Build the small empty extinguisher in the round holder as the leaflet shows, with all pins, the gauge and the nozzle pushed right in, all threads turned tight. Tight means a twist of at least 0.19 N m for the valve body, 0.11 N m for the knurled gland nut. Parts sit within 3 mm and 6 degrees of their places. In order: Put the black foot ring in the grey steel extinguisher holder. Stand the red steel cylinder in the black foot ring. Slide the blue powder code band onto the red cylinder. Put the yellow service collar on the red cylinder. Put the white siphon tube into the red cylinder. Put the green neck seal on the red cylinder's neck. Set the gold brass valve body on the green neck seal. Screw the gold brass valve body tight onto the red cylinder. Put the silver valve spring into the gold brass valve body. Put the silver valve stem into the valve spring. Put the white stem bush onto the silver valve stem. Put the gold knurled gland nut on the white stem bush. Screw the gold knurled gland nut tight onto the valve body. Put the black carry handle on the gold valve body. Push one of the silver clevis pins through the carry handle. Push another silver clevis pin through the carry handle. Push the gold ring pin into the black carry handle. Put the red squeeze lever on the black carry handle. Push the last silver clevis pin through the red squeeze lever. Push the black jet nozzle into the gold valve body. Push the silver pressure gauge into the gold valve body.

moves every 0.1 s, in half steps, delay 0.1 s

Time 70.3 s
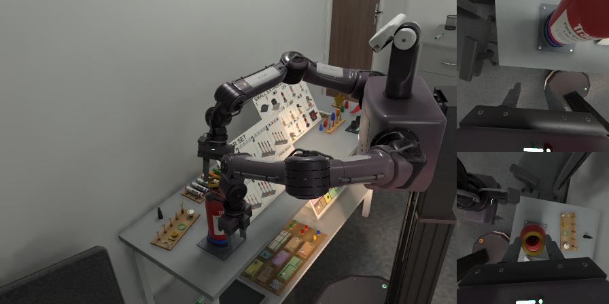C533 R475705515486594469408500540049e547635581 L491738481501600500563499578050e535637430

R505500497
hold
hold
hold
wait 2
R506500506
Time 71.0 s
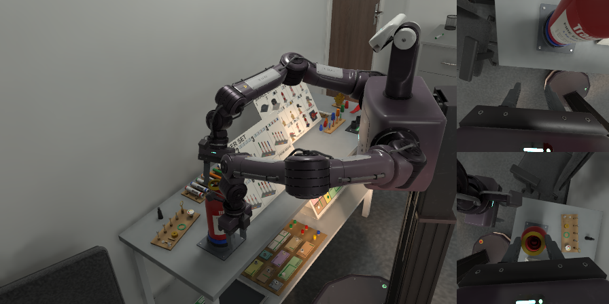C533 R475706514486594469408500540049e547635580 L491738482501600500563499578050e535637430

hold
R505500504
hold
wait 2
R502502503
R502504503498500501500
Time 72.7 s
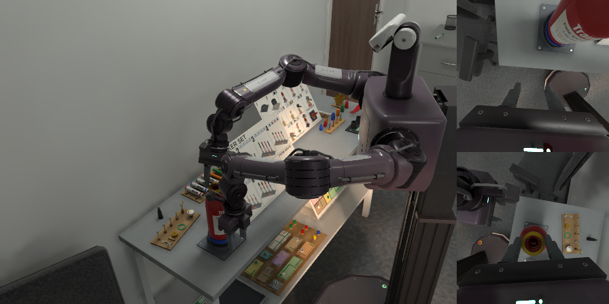C533 R475710515486593467408500540049e546637583 L491738482501600500563499578050e535637430

hold
R503500501
R503504501
R504508502
R504512502502500499500
R504512502
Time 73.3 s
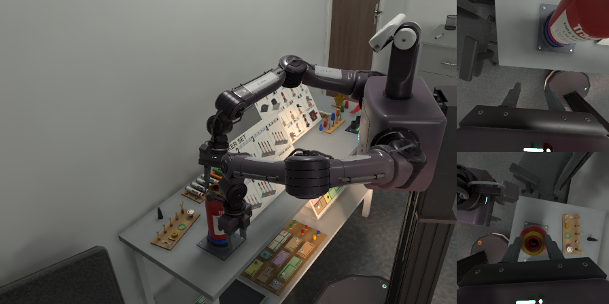C533 R475712515486594468408500540049e546638582 L491738482501600500563500578050e535637430

R504510502
R504506502
hold
R504500502
hold
hold
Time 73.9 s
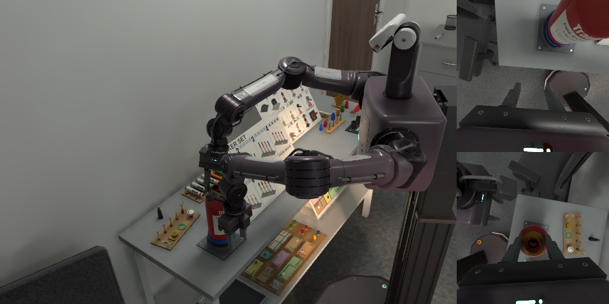C533 R475713515486594468408500540049e546639582 L491738482501600500563499578050e535637430

R504498502500500500515
hold
hold
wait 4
R505492504
R507484508
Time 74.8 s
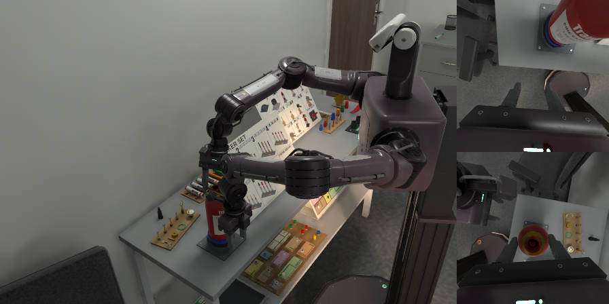C533 R475713515486594468408500540064e546639582 L491738482501600500563499578050e535637430

R511470512500502500500
R520460519500506500500
R536456528502516499500
R555462536502526499500
R570474543502536499500
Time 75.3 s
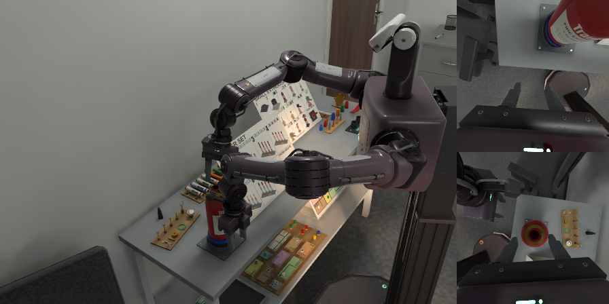C533 R479706519485594470411500545064e548634588 L491738482501600500563499578050e535637430

R582490548501544497500
R587510548502546499500
R586530546502544499500
R579546543500542500500
R571556540500540500500
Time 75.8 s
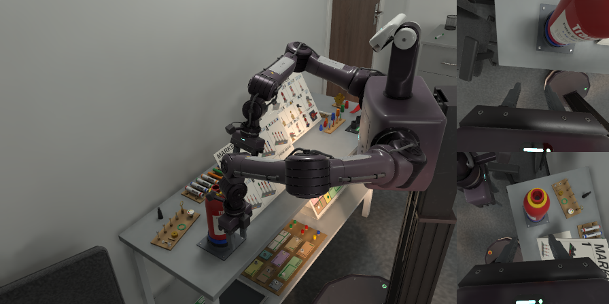C533 R502707533474594480438499579064e557637612 L491738482501600500563499578050e535637430

R565562537500534500500
R556560530498528501500
R541546520498522501500e509516516
R526530513500514500500e503508505
R513514507
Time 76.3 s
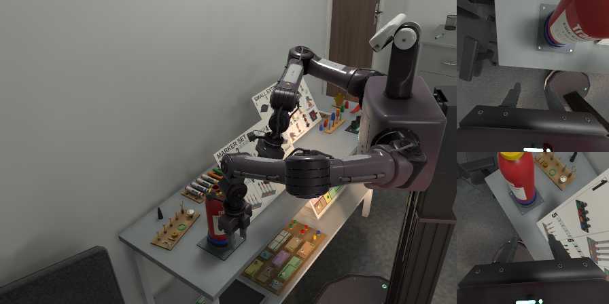C533 R515721542468594487462500593064e560643619 L491738482501600500563500578050e535637430

hold
R503500501500500500500
hold
hold
B498496500
B495489500
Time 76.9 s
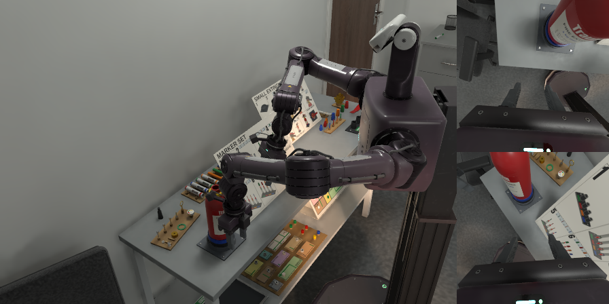C533 R516723542468594488463500593064e560643619 L491738482501600500563500578050e535637430

B492481501
B488473501
B485466500
B482459500
B479453501
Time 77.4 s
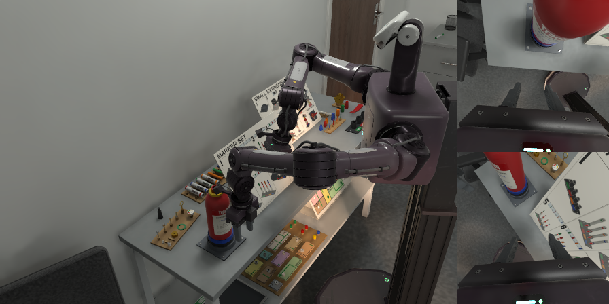C533 R525723555468594488463500593064e570643635 L500738494501600500563499578050e545637445

B477449501
B476445501
B474441501
B473439501
R504498502 B472438501
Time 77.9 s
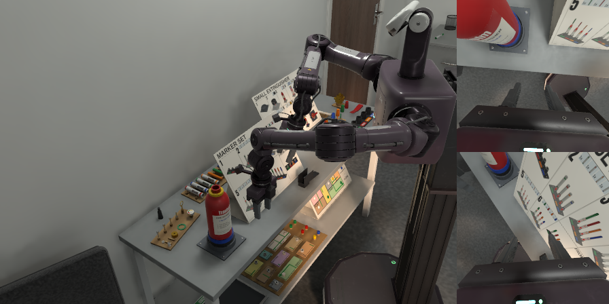C533 R540723579468594488463500593064e584643656 L516738518501600500563499578050e560637467

B472437501
B472437501
B473439501
B475442501
B476445501
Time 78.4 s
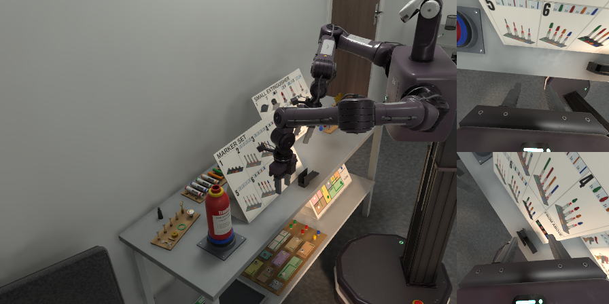C533 R563722613468594487462500593064e607643693 L538738553501600500562500578050e585637504

B478450501
B480455501
B483461500
B485467500
B488474500
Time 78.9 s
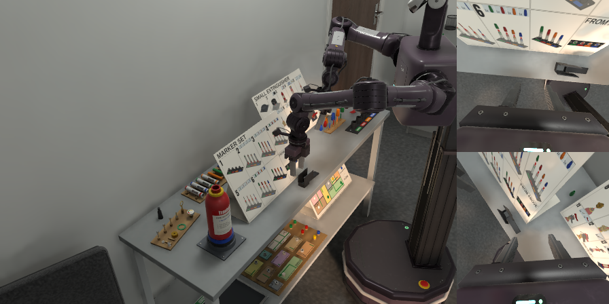C533 R578723637468594487462500593064e621643715 L553738576501600500562500578050e599637526

B492482501
B496490501
hold
hold
hold
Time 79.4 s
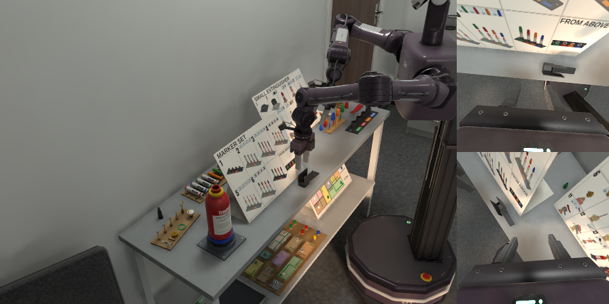C533 R581723643468594487462500593064e624643720 L557738582501600500562500579050e602637531

hold
hold
hold
hold
hold
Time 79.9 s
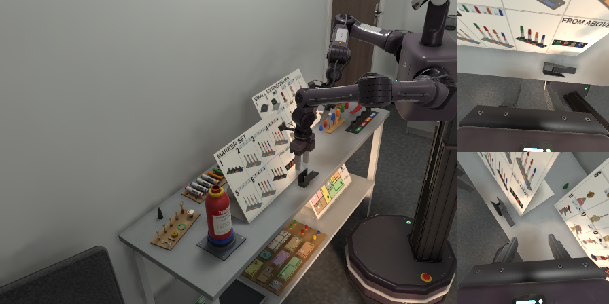C533 R581723642468594487462500593064e624643720 L557738582501600500562500579050e602637531

hold
R504508511496510500472
R507520528491524500500
R511534551484542500500
R515544572478558501500
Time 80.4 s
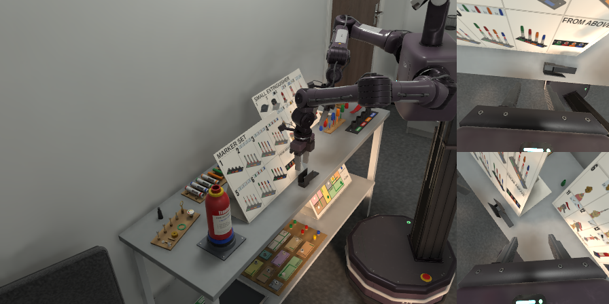C533 R582725645467594487470503595064e626645723 L557738581501600500562499579050e602637531

R521546587473568501500
R525542594469572502500
R529532596468572500500
R533522599468570500500
R534514600466568501500
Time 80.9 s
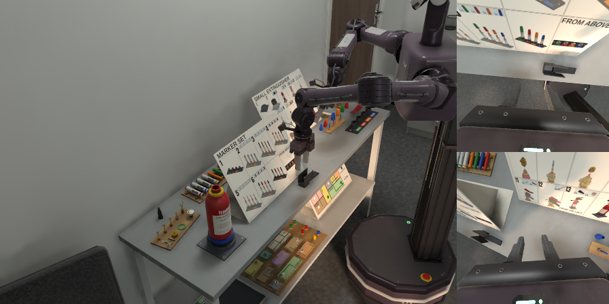C533 R587737671458590486538531587036e656658746 L557738582501600500562500579050e602637531

R535508599466568501500
R536502601467568498500
R535498599464566497500
R534494600464566497500
R536492601465566495500
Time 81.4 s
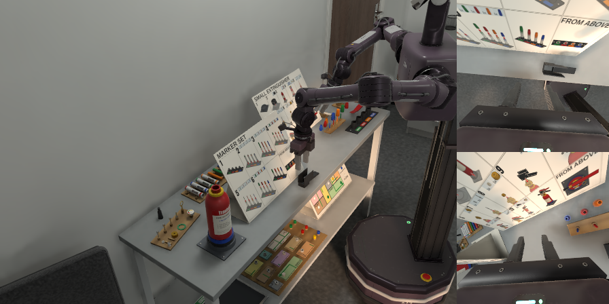C533 R595738697452586486577550539036e686659750 L557738582501600500562500579050e602637531

R535490602462566494500e585500480 Le498502504
R532490601461566492500e571506479
R528490602460568490500e547506482
R524492604460572486500e526504490
R517494603461574483500
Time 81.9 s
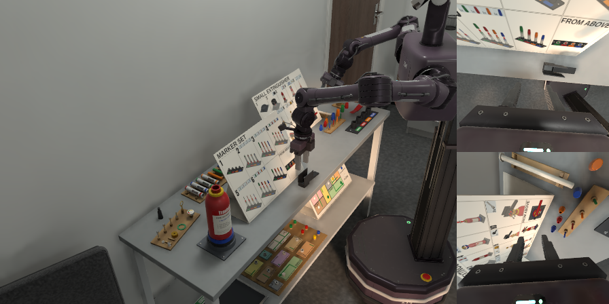C533 R603736725450585487583544467036e710658745 L557738582501600500562500579050e602637531

R510498600461576483500
R502504593461578483500
R493512589461578480500
R479522581465580478500
R466532574468580479500
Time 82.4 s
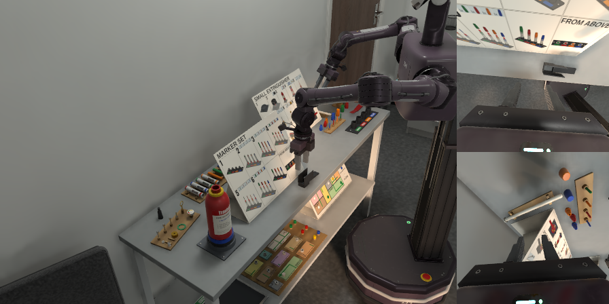C533 R603738755457590489532503405036e702658748 L557738582501600500562500579050e602637531

R455544562469578481500
R444552552471576482500
R439560542476570482500
R435564532479562484500
R445558520487548489500e393518489
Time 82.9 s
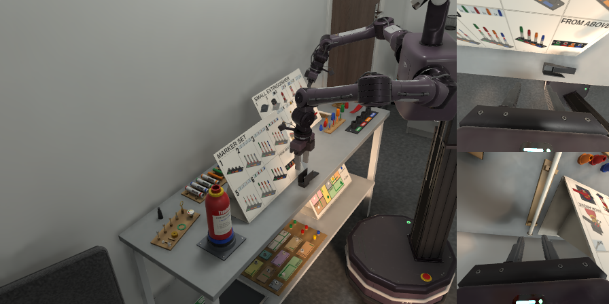C533 R588752771468594490461477411036e673660750 L557738582501600500562500579050e602637531

R458544510491536492500e415518484
R475522505495522496500e446512487
R491508500
R499500498501502502500
hold
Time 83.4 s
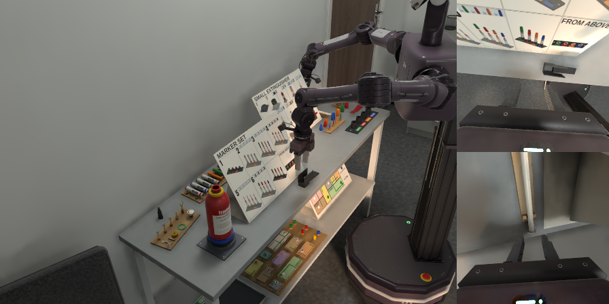C533 R579761773471595491440474424036e661662747 L557738582501600500562500579050e602637531

R502498499500500500500
hold
hold
R502498496
hold
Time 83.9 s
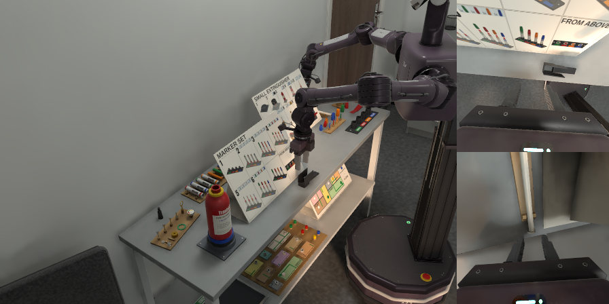C533 R579761773471595491440474424036e661663747 L557738582501600500562500579050e602637531

R502500496
R502506495
R501514493
R498524492
R496526493
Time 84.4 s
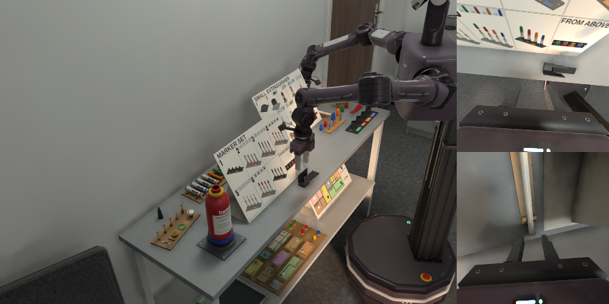C533 R579765772471595491440474424036e660664747 L557738582501600500562500579050e602637531

R498524497
R500516496
R501508497
hold
hold
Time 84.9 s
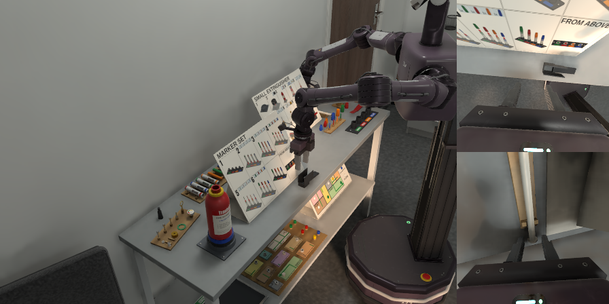C533 R578769772470595491440474424036e658666746 L557738582501600500562500579050e602637531

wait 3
R502498495
hold
R500496496
R501496497
hold
R503498498500500500492
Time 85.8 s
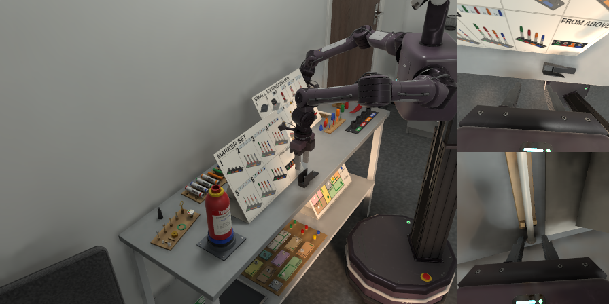C533 R578769771471595491440474424036e658666746 L557738582501600500562500579050e602637531

hold
hold
R504498500
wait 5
R502498499500500500472
hold
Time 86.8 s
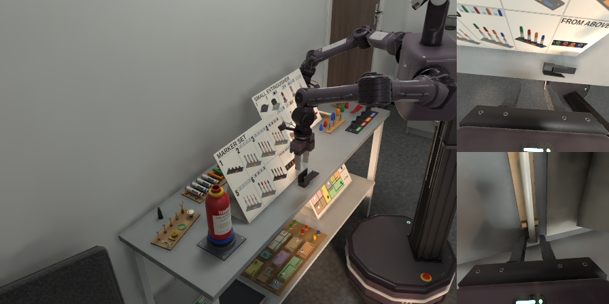C533 R578769772471595491440474424028e658666746 L557738582501600500562500579050e602637531

hold
hold
hold
hold
R501494497 L500494496
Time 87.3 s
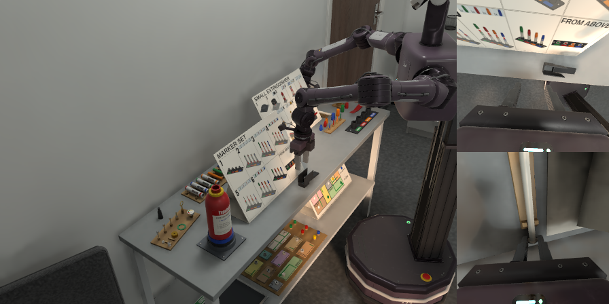C533 R578770772471595491440474424019e658666746 L557738582501600500562500579050e602637531

R502488496 L491484489
R505478497 L478468478
R513464495501496502500 L467450466
R529452490498490504500 L455436457
R553446484494482506500 L449426451
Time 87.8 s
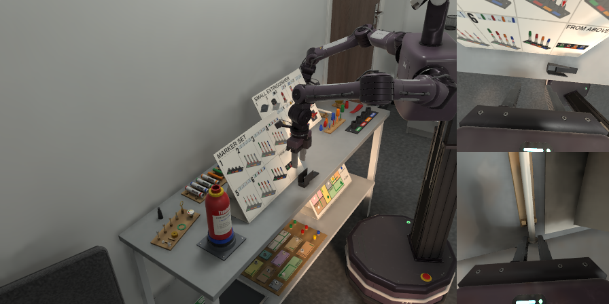C533 R580764771470595490442474423019e664663748 L551730576501600500562500579050e604633530

R567440476493476508500 L449424451e504468519
R571434462492470514500 L450426452
R565430449490466515500 L456436458
R554428437488464516500 L469456469
R538424426488464519500 L482474480
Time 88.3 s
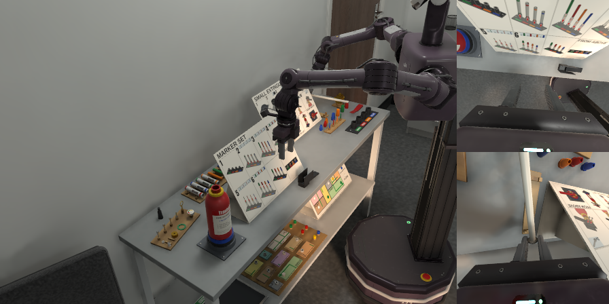C533 R597747763464590475467463413019e690658750 L538711564501600500562499579050e605627534

R526424416488466520500 L494490490
R517424412488468520500 L500498496
R506426409487470521500
R498428407486472524500e527508494
R493430405486472524500e518512492
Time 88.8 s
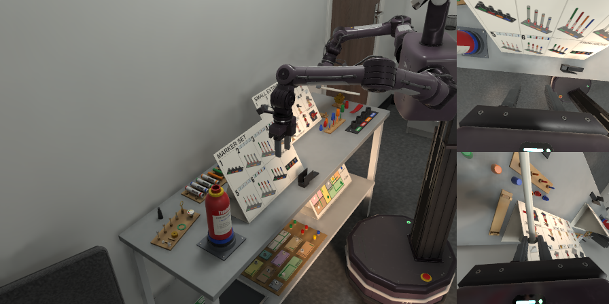C533 R603729742459580456499452413019e702658748 L536709562501600500562500579050e604626535

R487432404486474524500
R483436404488476523500
R480434403487478526500
R478436404487480526500
R477440403487480526500
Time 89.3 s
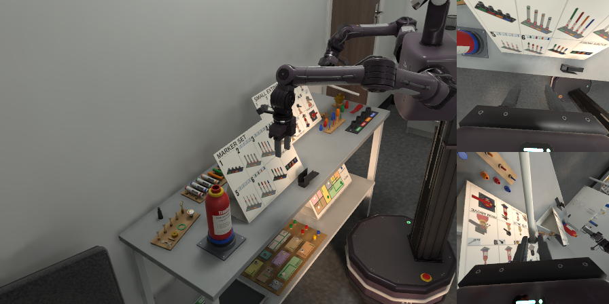C533 R599709714455562436533445424019e707660747 L536709563501600500562500579050e604626535

R474442402487482526500
R473444403488484527500
R473446403486484528500
R473446403487484530500
R473448403487486530500
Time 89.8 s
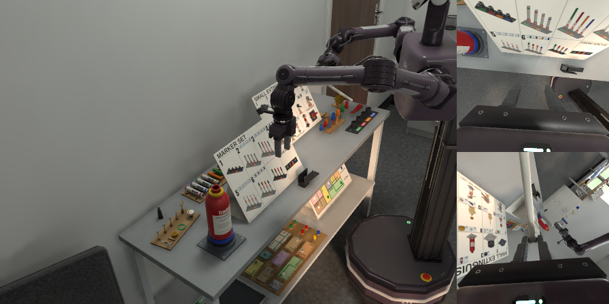C533 R592695690454544423556447437019e704660748 L536709563501600500562500579050e604626535

R472450401487488530500
R472454401489490529500
R472456401489490529500
R473458400487492530500
R475462399488492532500e411486505 Le495502507
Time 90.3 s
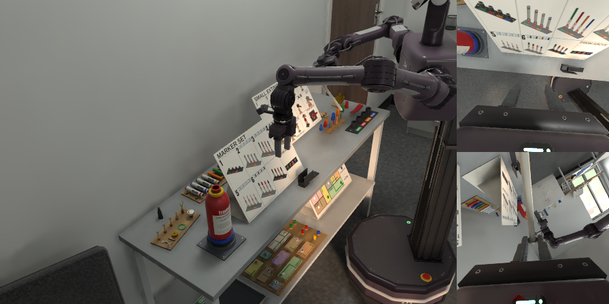C533 R585682663455521413577459451019e690658750 L536709562501600500562500579050e604626535

R474464397489494534500
R477466398489496534500
R480474396489496534500
R483476397492498534500e383504472
R490482400492498534500
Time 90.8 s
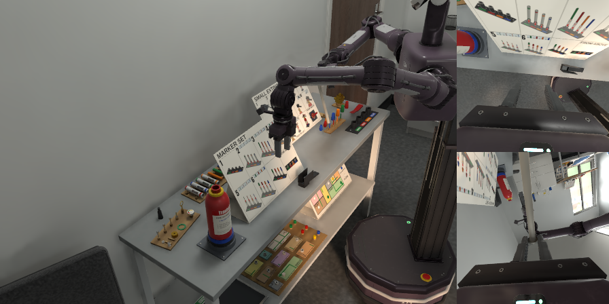C533 R579672632459496409590482460019e658656746 L536709562501600500562500579050e604626535

R495488413492500530500 L503498498
R497494437494502522500
R500496463498502513500
R501498486499500507500
hold
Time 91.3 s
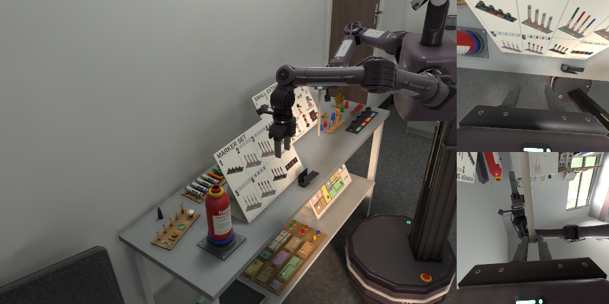C533 R577670614461483409592499461019e643660739 L536709562501600500562499579050e605626534

R503500501500500500500
R503500501
hold
hold
R501502502 L504500502
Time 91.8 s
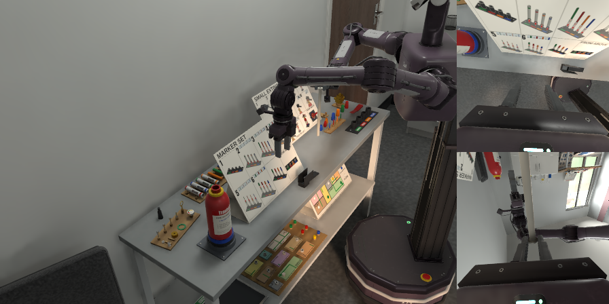C533 R577670614462482409592500461019e643660739 L536709562501600500562500579050e605626535

R502502503
hold
hold
hold
B501502499
B505509495
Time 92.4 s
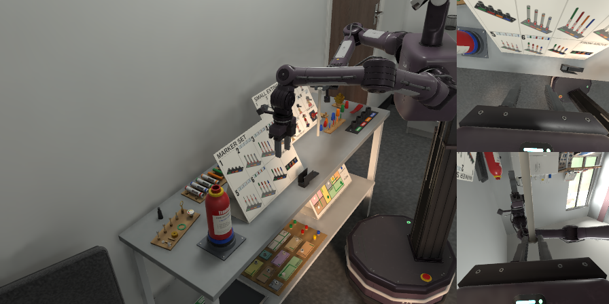C533 R577670614462482409592500461019e643660739 L536709562501600500562500578050e604626534

B510521489
B516533484
B521542479
B525549476
B528553473
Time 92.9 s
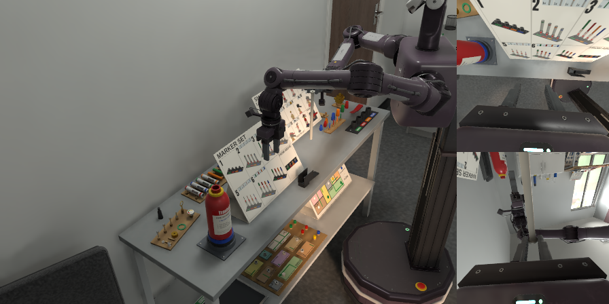C533 R565670605456483412589500455019e638660725 L520709556501600500567500574050e587626524

B528554473
B527552474
B524546476
B520539480
B515530485
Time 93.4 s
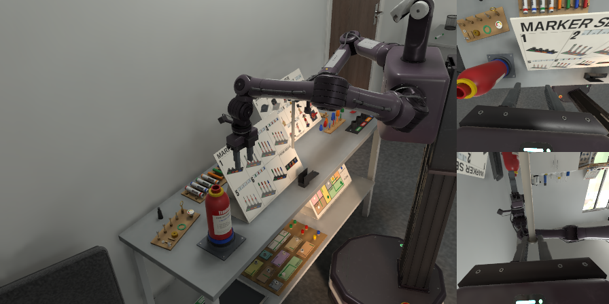C533 R545670592448483417585499447019e631660705 L496709548501600500574499568050e560626510

B509518490
B503507496
L507494505 B502508496
B505518492
B510531486
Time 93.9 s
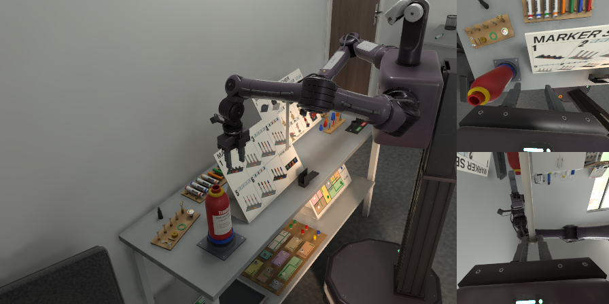C533 R542670591445482418583500444019e629660699 L492708548500600499576500565050e552626506

B514541481
B517549477
B518554475
B518556474
B518554474
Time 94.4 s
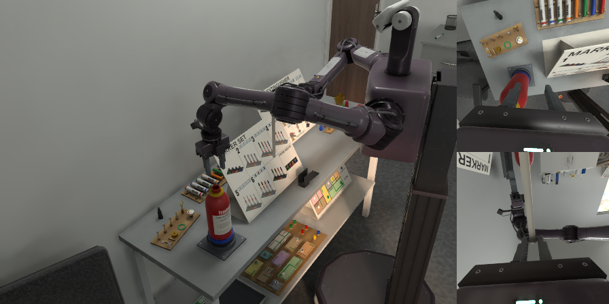C533 R526670578439483423579499438019e623660684 L473709539501600500580499559050e535626496

B517550476
B514544480
B511535484
B508523489
B504511495
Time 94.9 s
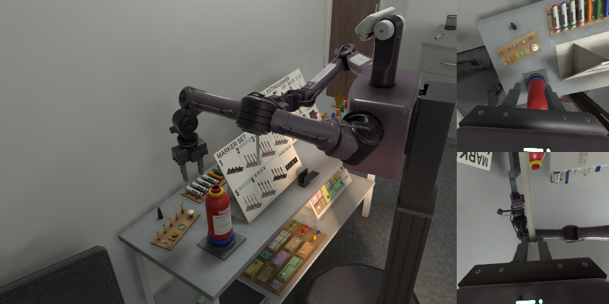C533 R511670568433483428574500432019e617660665 L455709533501600500585499553050e512626485

B501506497
B501512494
B502524488
B504537483
B506546480
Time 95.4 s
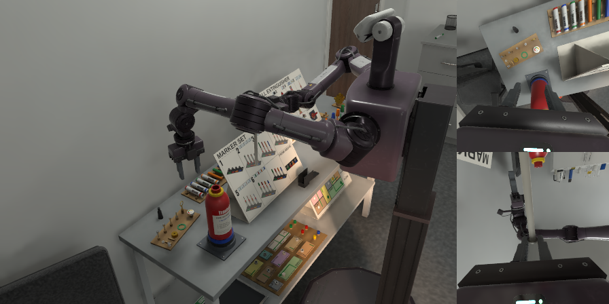C533 R509670567431482430571499430019e615660658 L452708533500600499587500550050e505626482

B507553477
B507556474
B507556473
B507554475
B506550477
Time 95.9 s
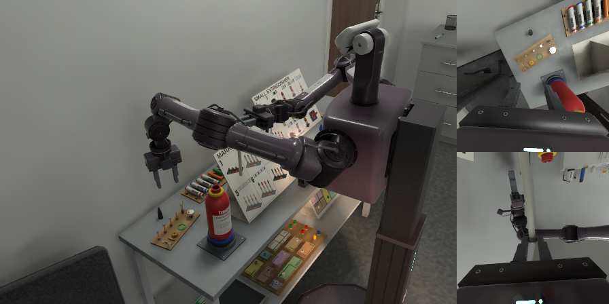C533 R493670551425483436565500424019e609660635 L433709524501600500591499542050e484626469

B505543480
B504535484
B503524489
B502512494
hold
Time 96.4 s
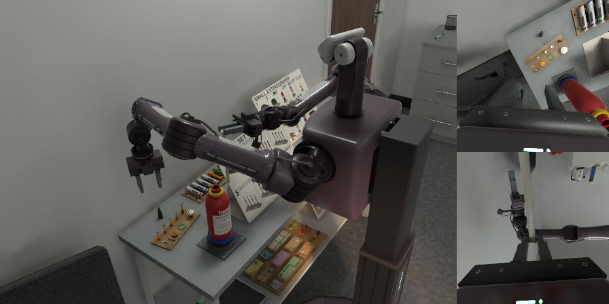C533 R483670543421483441560500420019e604660617 L421709519501600500593499536050e466626461

hold
hold
hold
hold
hold
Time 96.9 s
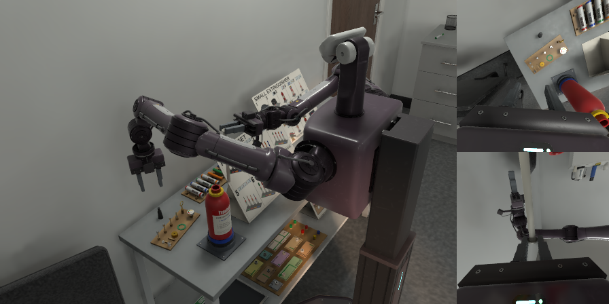C533 R483670544421482441560500420019e603660618 L421709520501600500593500536050e466626461

hold
hold
R503498498
R501492493
R497486483
